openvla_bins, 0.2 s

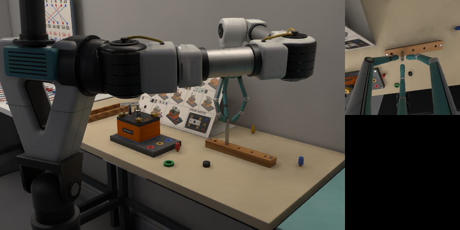R 189 9 1294, 1 95 30, 12 30 -95, 26, tips 0 -19 199, 17 10 199, -17 10 200. Base. Camera 532, -1 -95 -31

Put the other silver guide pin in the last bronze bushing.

128 138 132 128 128 128 38 128 128 128 128 128 128 128 128 128 128 128 128
